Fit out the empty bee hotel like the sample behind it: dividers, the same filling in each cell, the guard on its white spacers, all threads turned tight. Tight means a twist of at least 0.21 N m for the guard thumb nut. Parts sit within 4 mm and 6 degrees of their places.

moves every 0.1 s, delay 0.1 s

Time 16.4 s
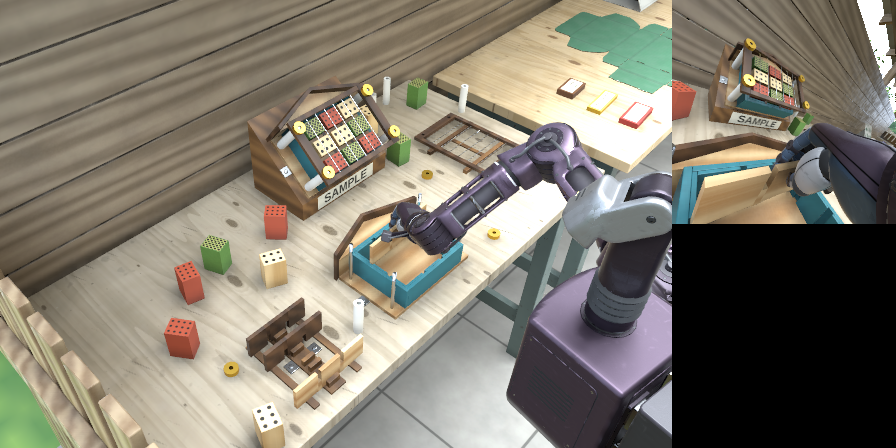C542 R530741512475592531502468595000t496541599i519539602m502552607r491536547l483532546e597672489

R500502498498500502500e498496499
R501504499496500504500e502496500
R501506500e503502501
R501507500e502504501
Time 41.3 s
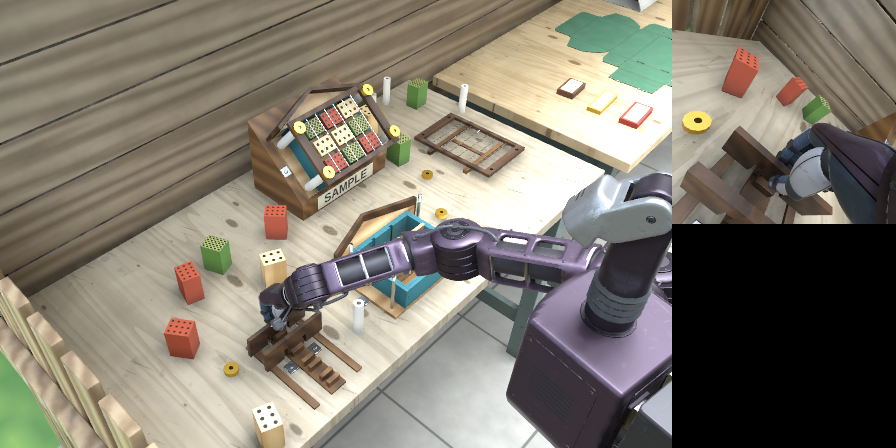C542 R469756460500600500428500570006t513528605i520546606m505547606r492534556l482533550e552697453

Rt504533482i496486492m499485491l501500498
Rt504531483i497485492
Rt504530484i498483492m500484491r500500498l501501498
Rr500500498
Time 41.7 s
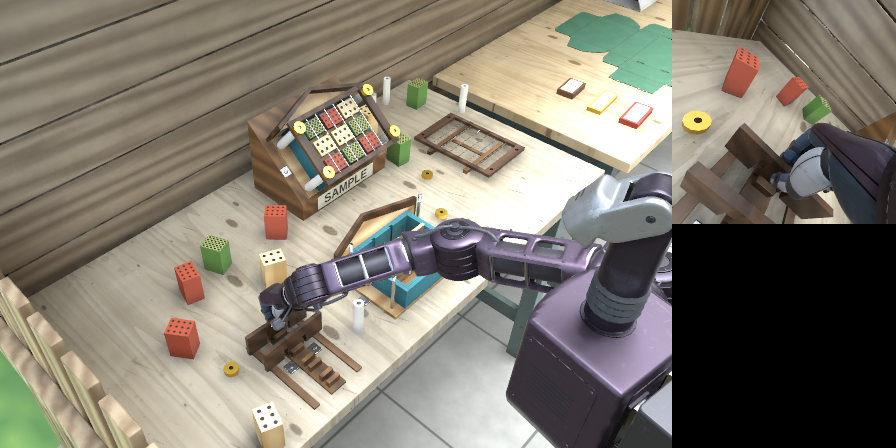C542 R469756460500600500428500570002t513532604i516547605m504546605r492534553l483533548e552698453

Rl501499498
hold
hold
hold
hold
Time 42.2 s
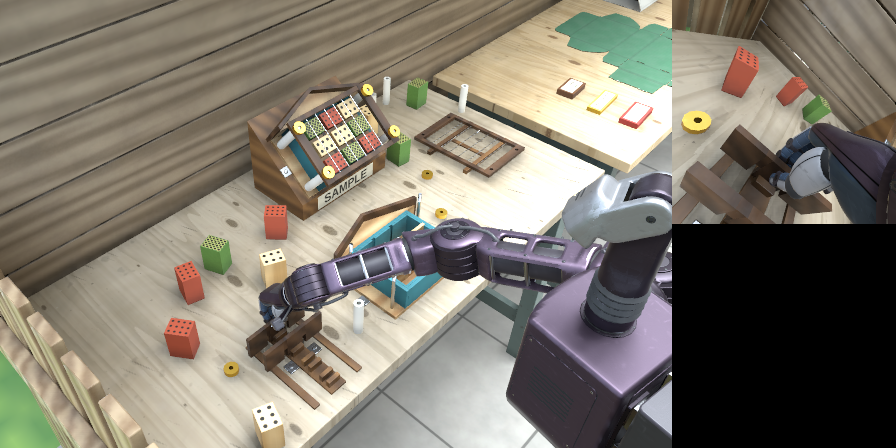C542 R469756460500600500429500570002t514532604i521546605m506546605r492534551l483532546e552697453

Ri495483492
hold
hold
hold
hold
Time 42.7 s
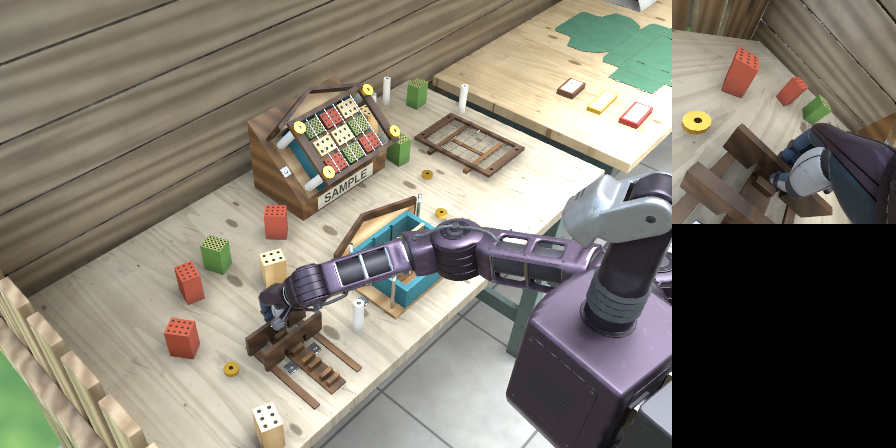C542 R469756460500600500428500570002t514532604i518546605m506546605r492534551l483532546e552697453

R501488499500499500500
R502477500500497500500
R508466503500491500500
R517461507500486500500
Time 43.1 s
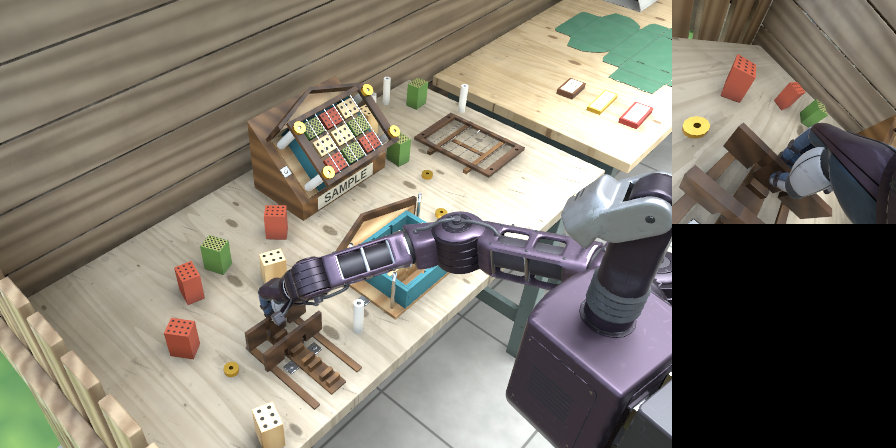C542 R469750460500600500426500568002t514532604i518546605m506546605r492534551l483532546e553695455

R528460512500482500500
R538461517500481500500
R543462519500481500500
R545463519500480500500
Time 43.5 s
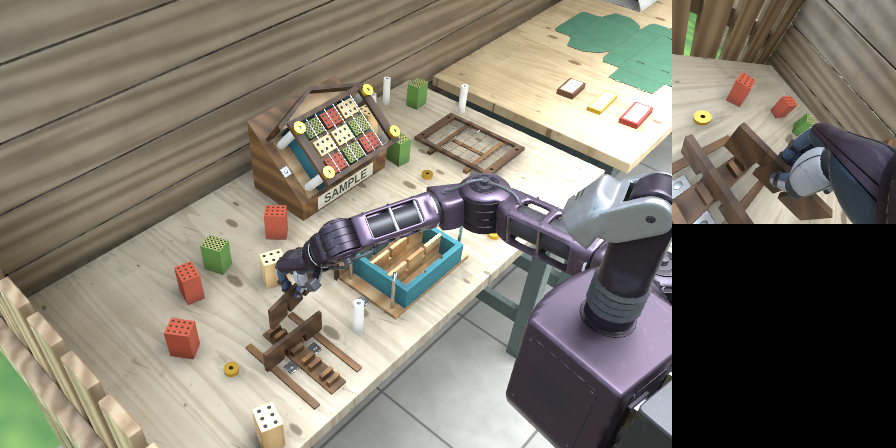C542 R481735465500600501413500549002t514532604i518546605m506546605r492534551l483532546e564687471

R545463519499479499500
R544465519499480499500
R542469519499480499500
R539476517500482499500
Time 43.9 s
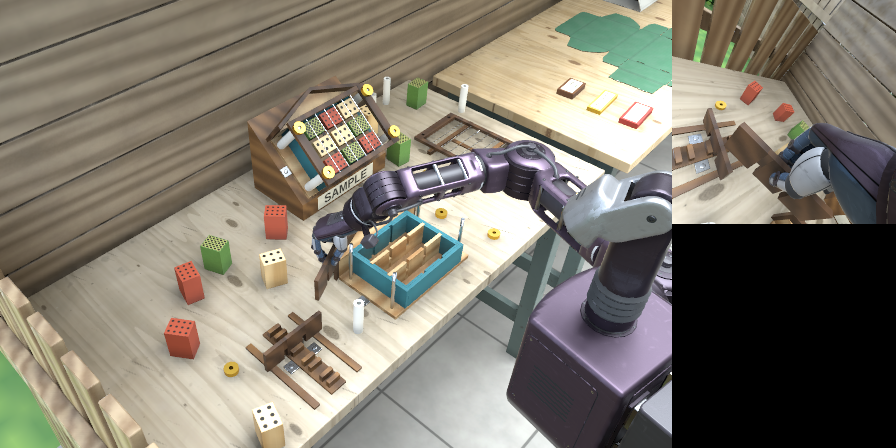C542 R496723472500600500404500527002t514532604i518546605m506546605r492534551l483532546e584679484

R528490512500487500500
R517504506500492500500
R506508501
R501503500
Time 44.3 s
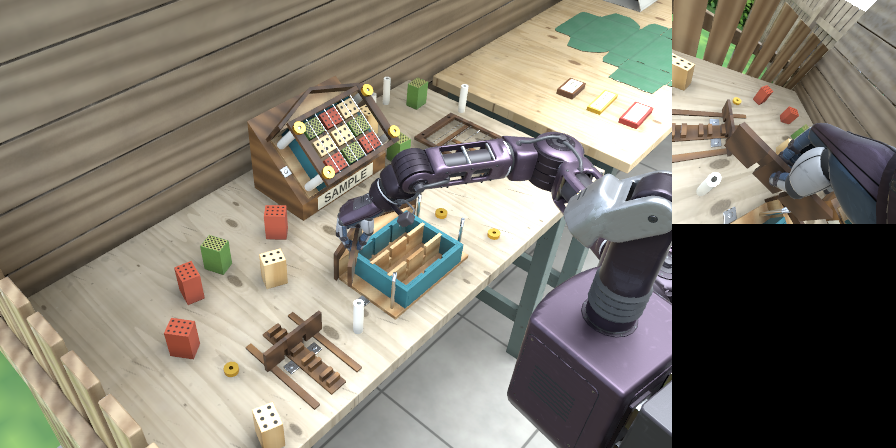C542 R508719478500600500400500507002t514532604i518546605m506546605r492534551l483532546e597677489

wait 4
R499500498
hold
hold
R499499498
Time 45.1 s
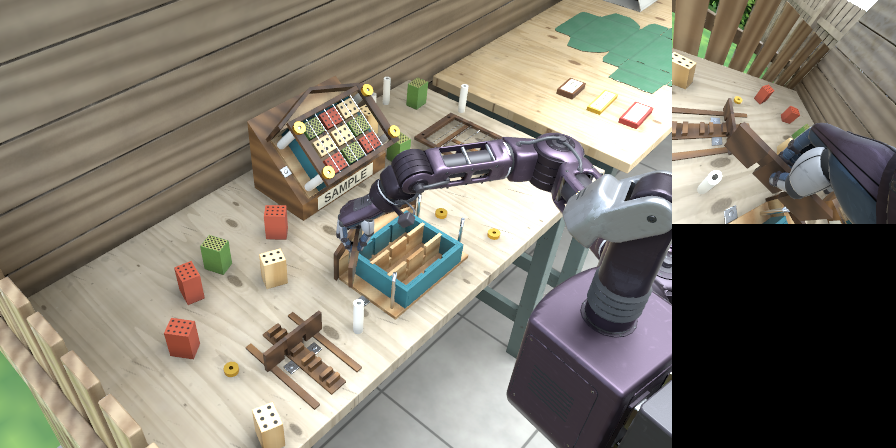C542 R508719478500600500400500507002t514532604i518546605m506546605r492534551l483532546e597678489

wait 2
B500499501
B504494511
B512484528
B519474545
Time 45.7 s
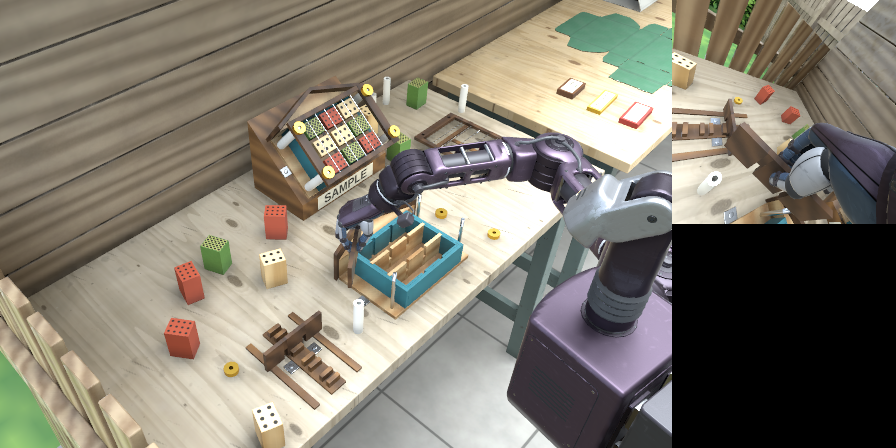C542 R507719477500600500400500506002t514532604i518546605m506546605r492534551l483532546e596678490

B522470552
B520472548
B515480535
B507490517
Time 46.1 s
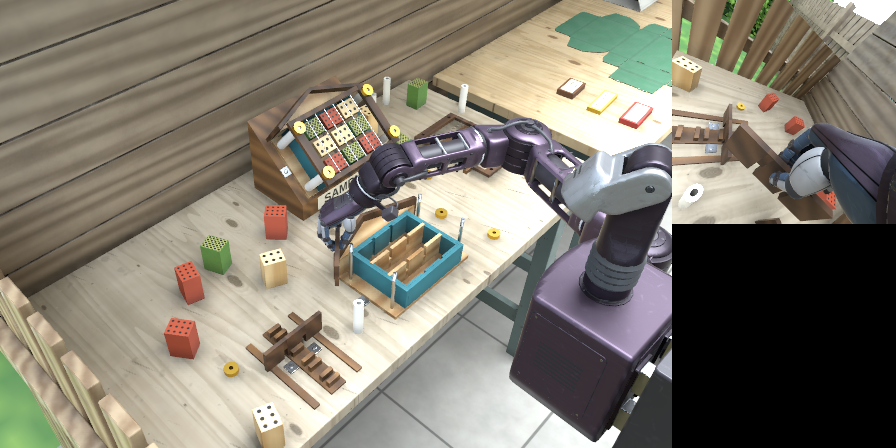C542 R498719480500600500400500492002t514532604i518546605m506546605r492534551l483532546e584678503

hold
hold
hold
hold
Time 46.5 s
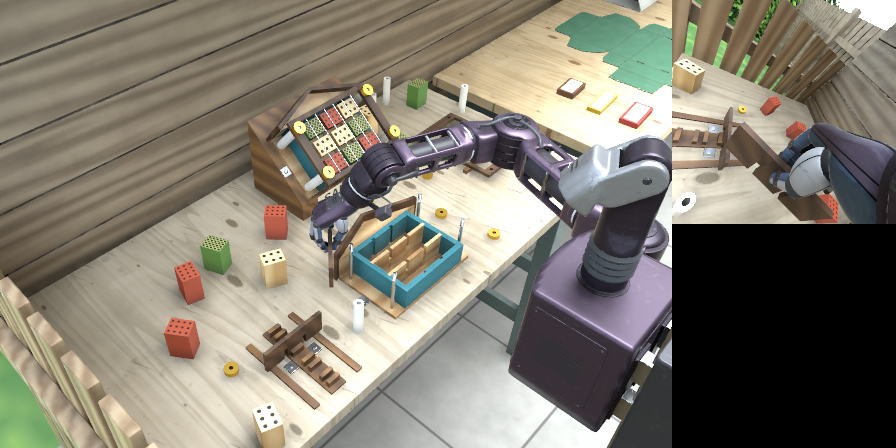C542 R496719478500600501401500489002t514532604i518546605m506546605r492534551l483532546e581678505

hold
hold
hold
hold
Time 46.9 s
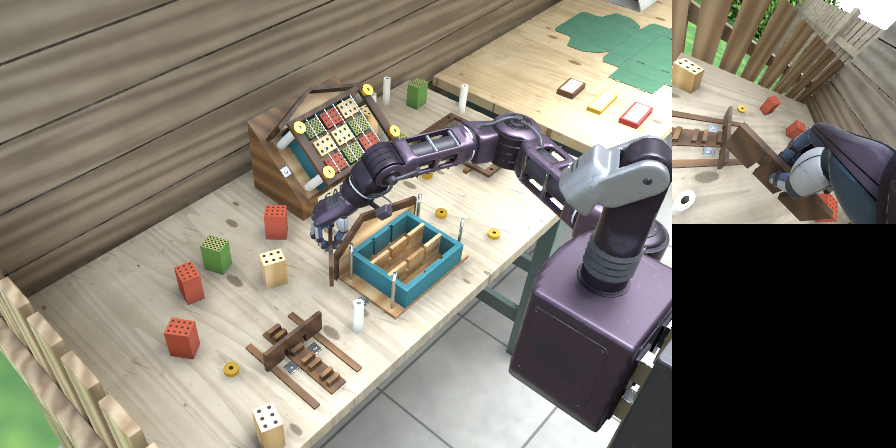C542 R496719479500600500401500490002t514532604i518546605m506546605r492534551l483532546e582678505

B501499499
B503498498
hold
hold
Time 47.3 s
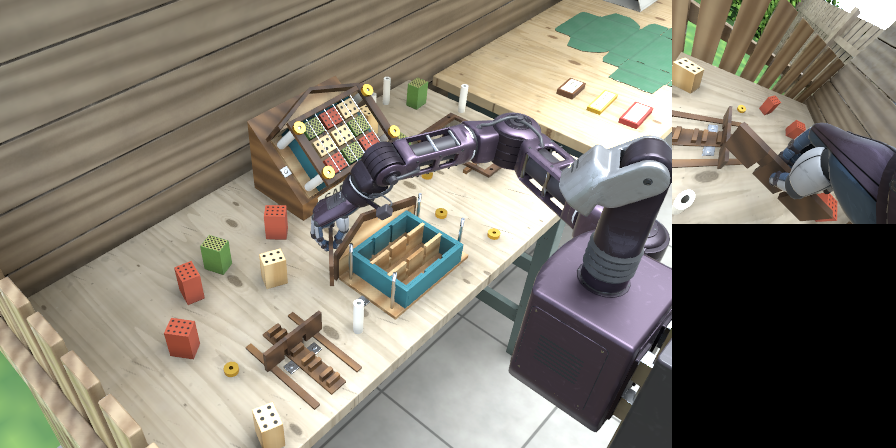C542 R496719479500600500401500490002t514532604i518546605m506546605r492534551l483532546e582678506

hold
hold
hold
hold
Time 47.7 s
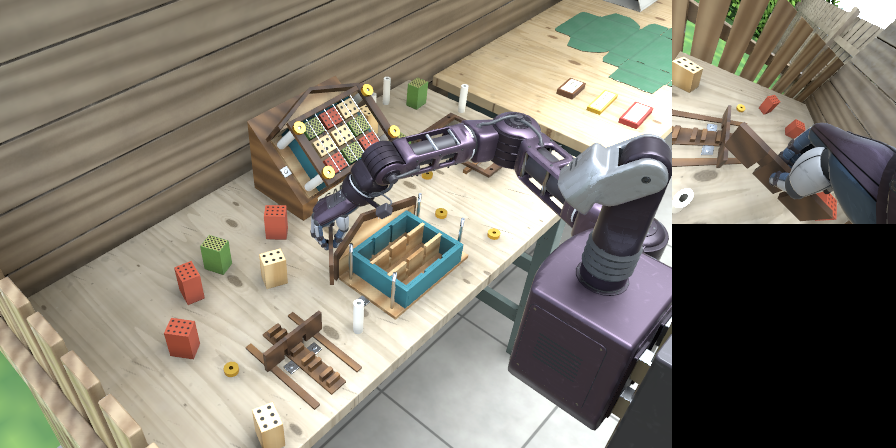C542 R496719480500600500401500490002t514532604i518546605m506546605r492534551l483532546e582678506

hold
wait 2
R500499497
R501498492498502497500e496495498
R501495484495504494500e493486496
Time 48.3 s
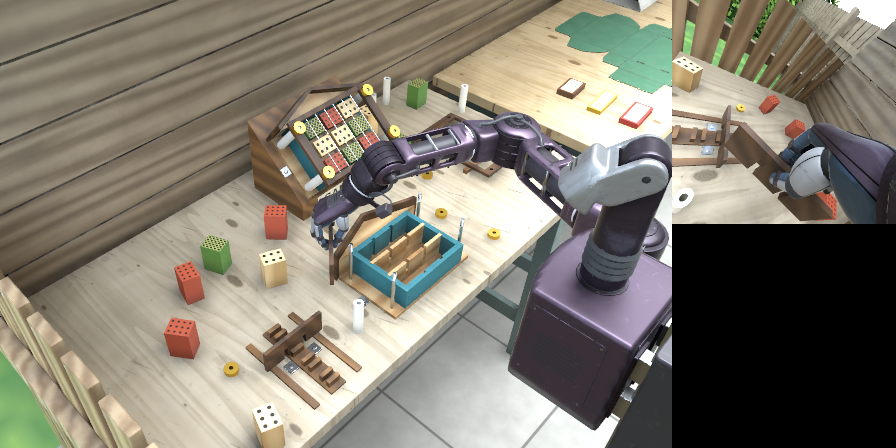C542 R496719480500600500401500490002t514532604i518546605m506546605r492534551l483532546e582678506

R501491477492507491500e487476492
R501487473488511488500e484471489
R501483474485515485500e484470487
R500479477481518483500e484473486
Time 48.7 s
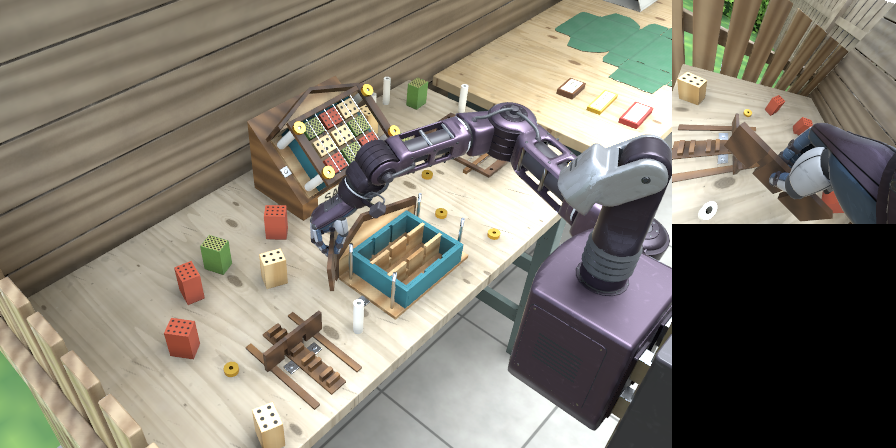C542 R497716472511599489401511498002t514532604i518546605m506546605r492534551l483532546e578670504

R499477480476521482500e487477487
R497474482470525482500e492482490
R495470486464530483500e497489495
R493466490456535485500e506497503
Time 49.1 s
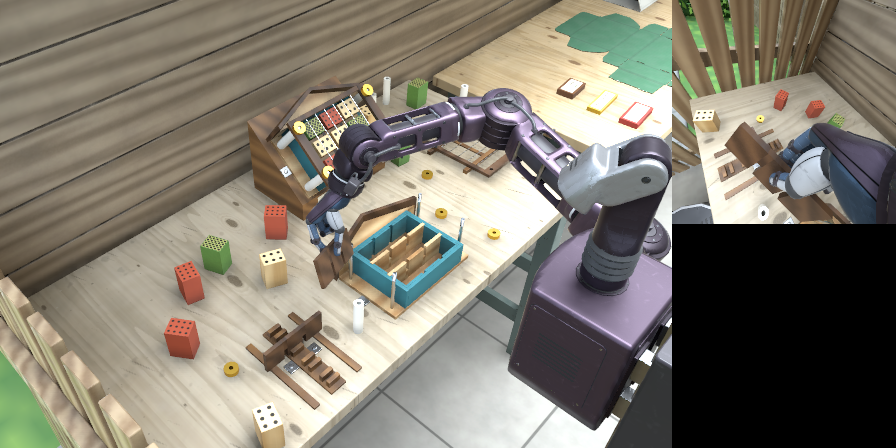C542 R497707463525585454409537518002t514532604i518546605m506546605r492534551l483532546e572661499

R491462496448540489500e519504513
R489460503446542496500e531510520
R489462510450539502500e536512521
R490467514459534507500e532510517
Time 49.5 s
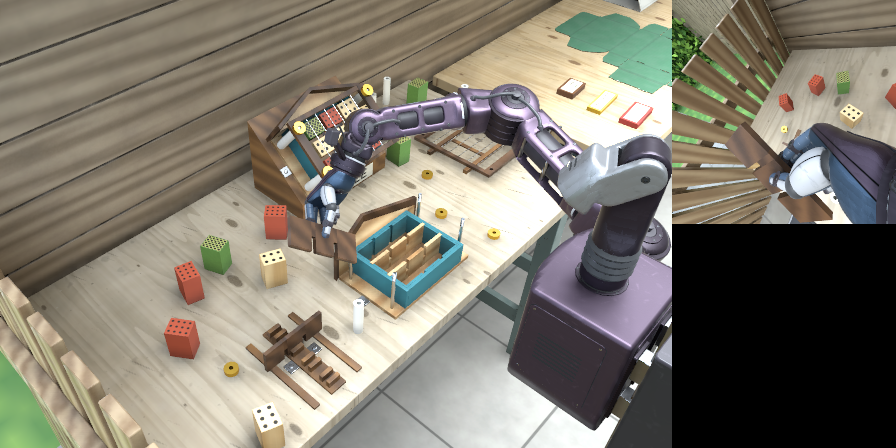C542 R492691459497533406429566526002t514532604i518547605m506545605r492534551l483532546e578661502

R490471518468529509500e526510513
R489475521475526510500e521511510
R490478524480522510500e514511507
R491482525484520510500e512513506
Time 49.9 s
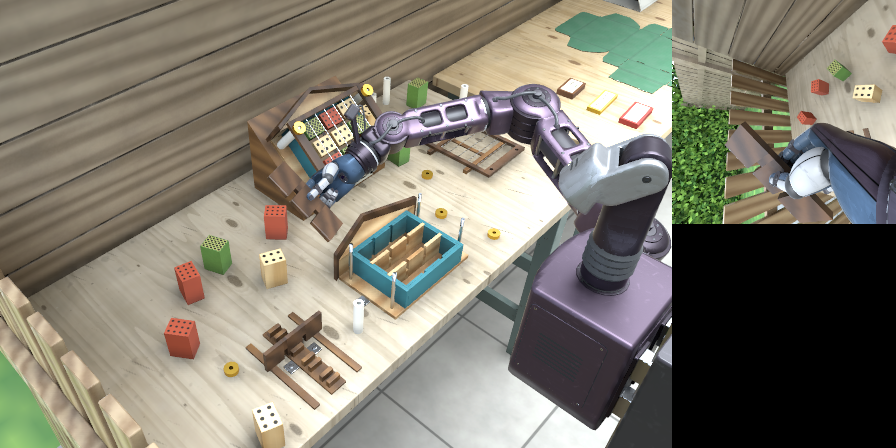C542 R487678467456485411432570522002t514532604i518547605m506545605r492534551l483532546e589665508

R493486523488516508500e509514505
R496491517493511506500e504511503
R498495509497506503500
hold
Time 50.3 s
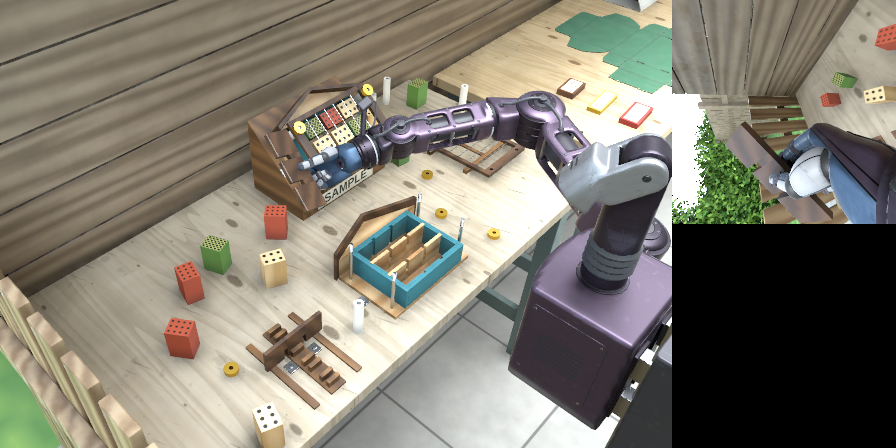C542 R483671477441465427429566526002t514532604i518547605m506545605r492534551l483532546e592669510

hold
R500500498500500501500
R500500498
R500499498500500500500
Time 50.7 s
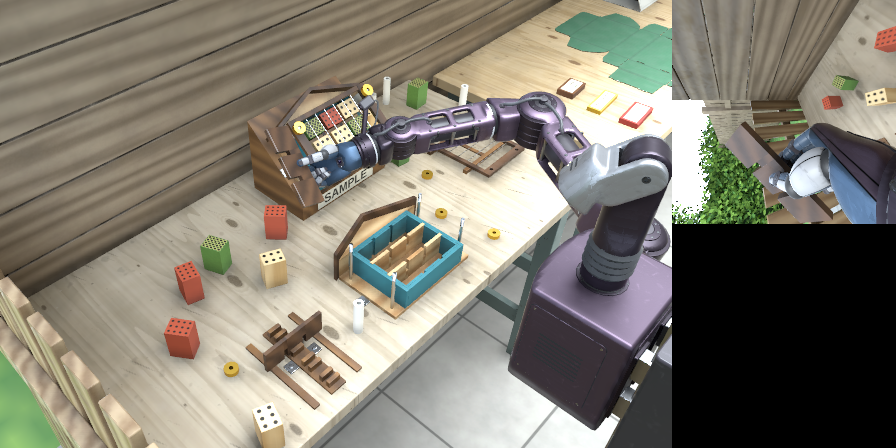C542 R483671478440464429429565527002t514532604i518547605m506545605r492534551l483532546e593670510

R500498500499501499500
R498496505496504497500
R497494514491508494500
R496491523486513490500
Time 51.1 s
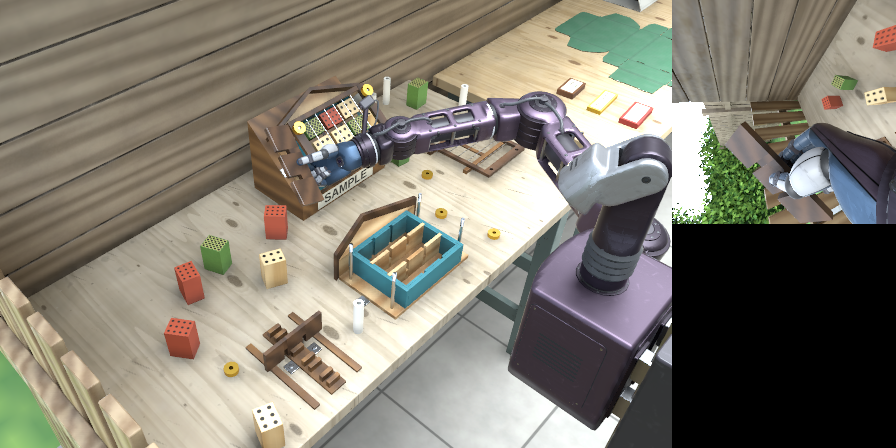C542 R483670479438463431431567527002t514532604i518547605m506545605r492534551l483532546e593669510

R496491531479517487500
R497493537474520486500
R499496540469523486500
R501500540466524488500
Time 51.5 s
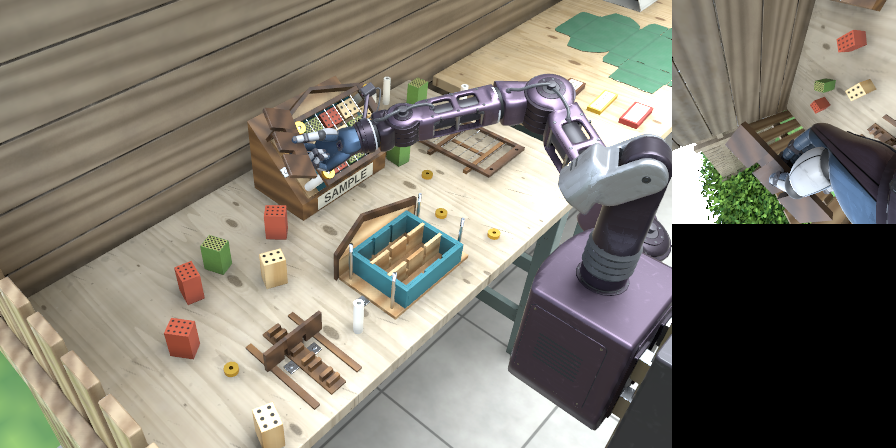C542 R481667492420459456447583519002t514532604i518547605m506545605r492534551l483532546e594658508

R503504539465524490500
R506509540463525493500e504497500
R509513539462525497500e508516508
R512518535464524499500e511533514
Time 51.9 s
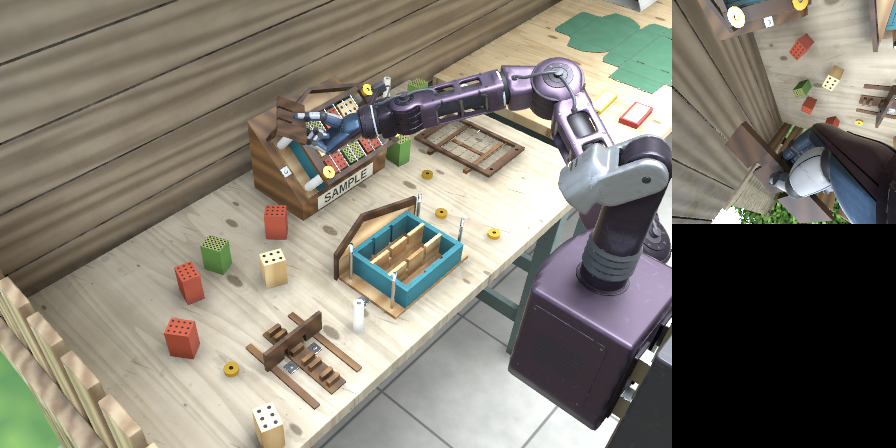C542 R481668510408461503461592492002t514532604i518547605m506545605r492534551l483532546e596650505

R513519528471519500500e510535513
R510513517482513501500e508529509
R507509510489509502500
R504504505494505502500
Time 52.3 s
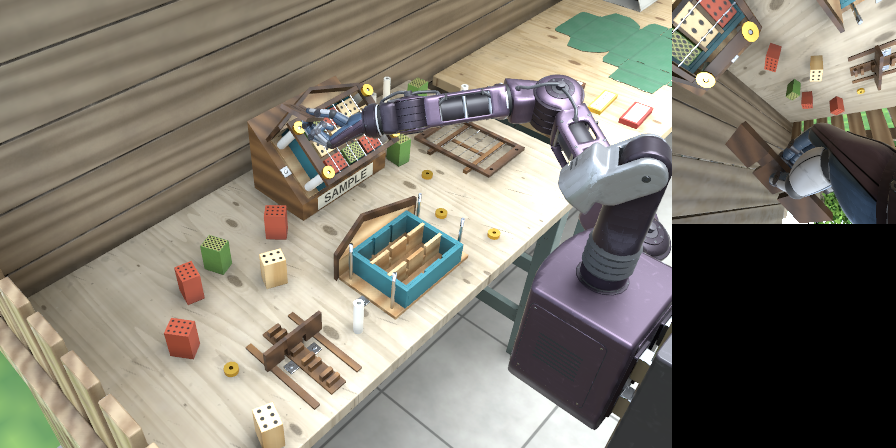C542 R486675522413470539457584468002t514532604i518547605m506545605r492534551l483532546e599662510

R502501501
hold
R500499498500500500500
hold
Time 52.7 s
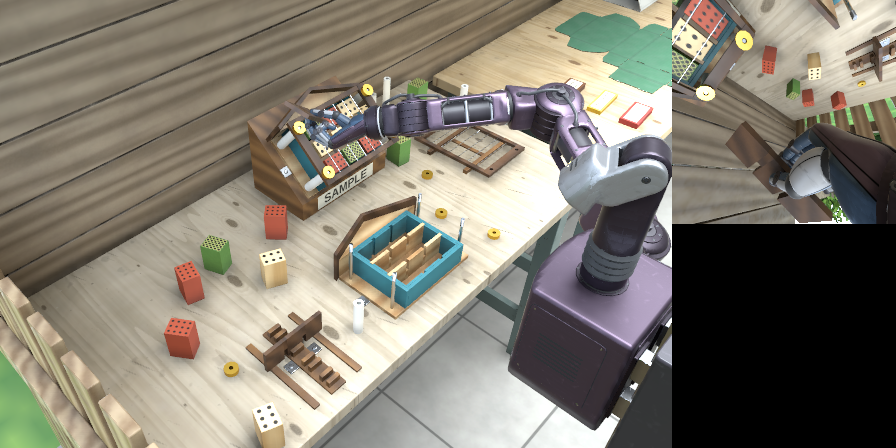C542 R487677525416472547453581464002t514532604i518547605m506545605r492534551l483532546e600665511

hold
R501501499500501499500
R503506502499503497500
R507516506496507493500
R513526510492512489500
R519536511488518484500
